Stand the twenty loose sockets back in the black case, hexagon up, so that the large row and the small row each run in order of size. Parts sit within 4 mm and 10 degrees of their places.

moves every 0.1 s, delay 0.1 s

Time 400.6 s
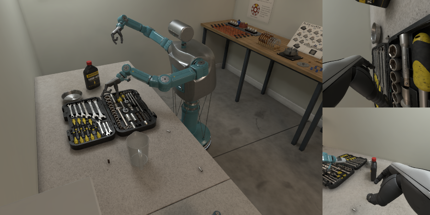C535 R411664726531579447414500449021t515522624i515572625m506544574e472662793 L414710588492573432600505494062t515504624i515399625m506457574e508688592

L534488486499495501500t500488494i500512499e519500470
L541490482500494501500t500489488i500510493e524503467
L546493478500492501500t501489484i500510488e527505468
L548496474500491500500t501491487i501511483e528505470
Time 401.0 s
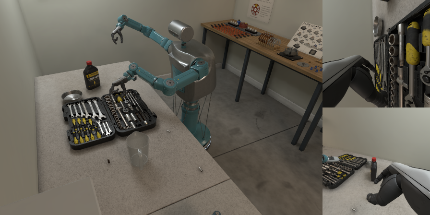C535 R411664726531579447414500449021t515522624i515572625m506544574e472662793 L431706581496572431600507502037t516488614i515415620m506457574e518689579

L547499472501489500500t501489492i501510488e528504473
L545501470502487500500t501490497i502511493
L544503468502486500500t501489499i501510498
L543505467502485500500i501505500
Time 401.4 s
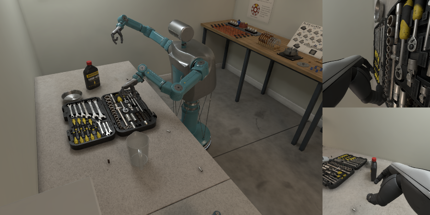C535 R411664726531579447414500449021t515522624i515572625m506544574e472662793 L451706569507574433598508518019t517476606i517428608m506457574e530691568

L542506466501485499500i501505500
L541507466501484499500t499504500i500501500
L540507465501484499500t500503499i501506498m500500498e528500485
L540508465501484500500t500501500i500502500m500499500e529499486
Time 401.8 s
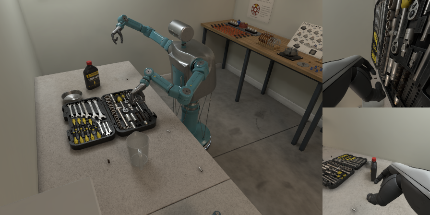C535 R411664726531579447414500449021t515522624i515572625m506544574e472662793 L469709555521575437592507540016t517475606i517432607m506457574e542692561

L541509465501483500500t501497500e529500488
L541509466501483499500t500499500i500501500m500500501e529501490
L541509467500484499500t500495498i501506498m500500498e529500491
L541511468499484499500t500499500i500501500m500501500e529499492
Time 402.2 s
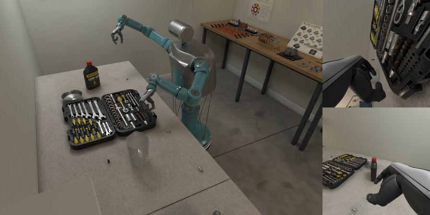C535 R411664726531579447414500449021t515522624i515572625m506544574e472662793 L487713541536575445580506560012t517473606i518435607m506456574e555692557

L541511469498484499500t500496499i500504499m500500498
L541510471498486498500t500501501i499497501m500500501
L539509475498488498500
L533507480498490498500
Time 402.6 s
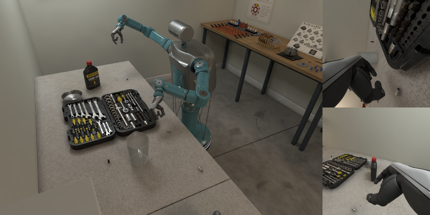C535 R411664726531579447414500449021t515522624i515572625m506544574e472662793 L505717529548573452566506575010t517471606i518436607m506457573e568692555

L526505485498492498500m500500501
L519504489498495498500
L514503492498496499500
L508502495
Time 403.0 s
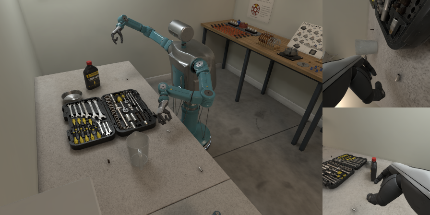C535 R411664726531579447414500449021t515522624i515572625m506544574e472662793 L514719524554571454559507581011t517472606i517435607m506457574e574691554

hold
hold
hold
L501508500
L501517499501500500500
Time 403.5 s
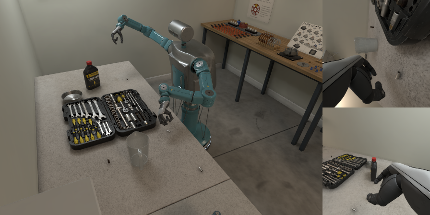C535 R411664726531579447414500449021t515522624i515572625m506544574e472662793 L514719524554571454558508581011t517472606i517435607m506457574e574691554

L501523499501499499500
L501525499
L500523499
L500518500
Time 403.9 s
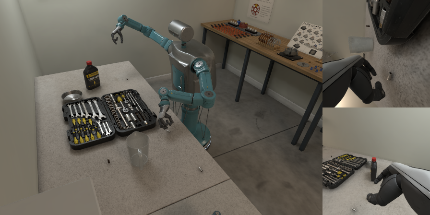C535 R411664726531579447414500449021t515522624i515572625m506544574e472662793 L515729524555570455558506582011t517472606i517435607m506457574e575694555

L500513500
L500510500
L500508500
L500507500
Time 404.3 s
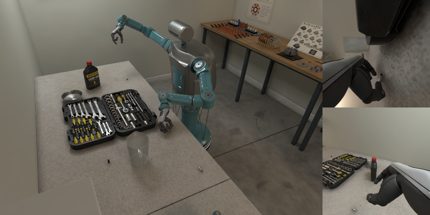C535 R411664726531579447414500449021t515522624i515572625m506544574e472662793 L515734524555570455558506581011t517472606i517435607m506457574e575696555

L500505500
L500503500
hold
Lt501498501i500502501
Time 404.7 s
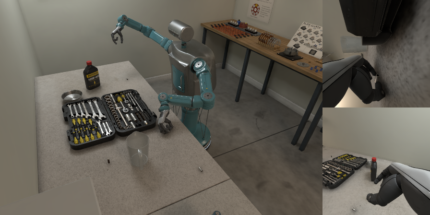C535 R411664726531579447414500449021t515522624i515572625m506544574e472662793 L515736524555571455558506581011t517472606i517435607m506457574e575696555

L500501500t501496501i501504501
Li501505500
Lt501496500i501505500
Li500505500
Li500505500
